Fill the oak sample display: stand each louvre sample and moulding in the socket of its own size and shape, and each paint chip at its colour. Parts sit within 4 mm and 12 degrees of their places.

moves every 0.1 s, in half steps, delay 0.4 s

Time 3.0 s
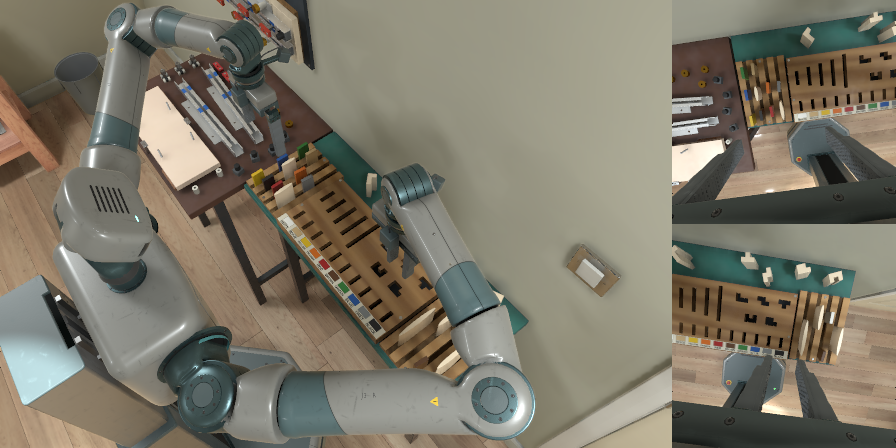C557 R524742377500600500560500420024e547689297 L442730469500600499560499420128e369684507

R523590475501500498500 L430504549
R518584482 L437508543
R513576486 L447514537
R510568489 L457518530
R506558492 L470520521
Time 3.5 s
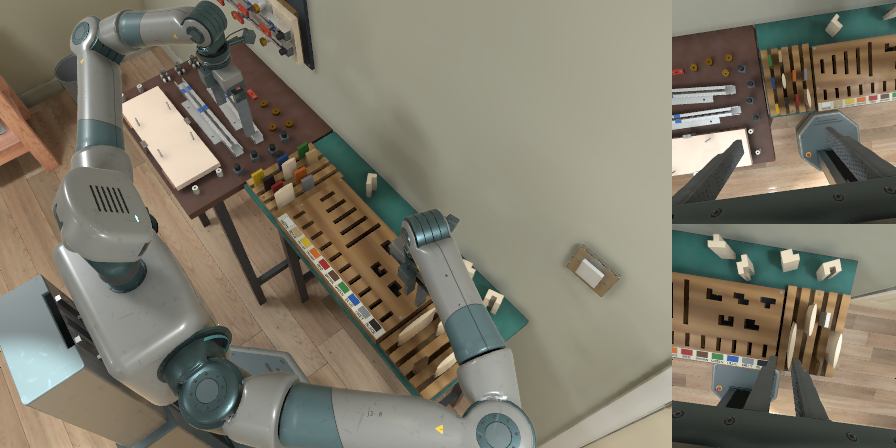C557 R532764370499600500560500420024e548703287 L424730483500600499560499420128e348691506

R505550494 L481522513
R502540496 L488518506
R500532496 L495512502
R499522497
R499514497 L498502499
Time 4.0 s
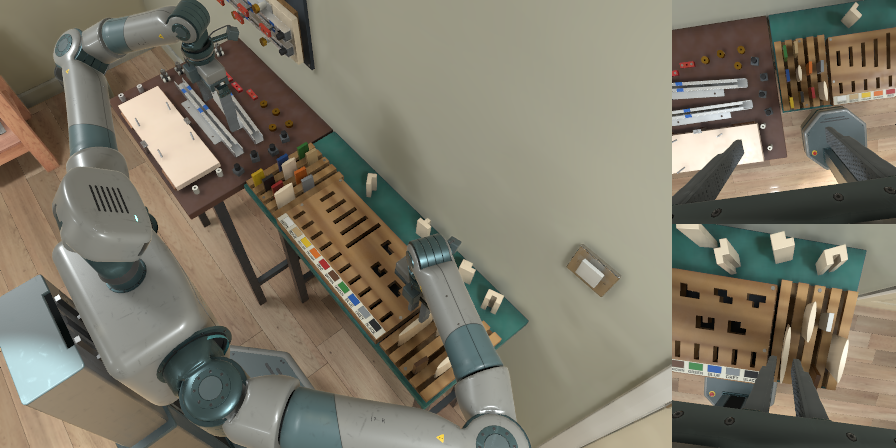C557 R534779368500600500560500420024e548711285 L416734489500600499560500420128e338696504

hold
hold
hold
hold
hold
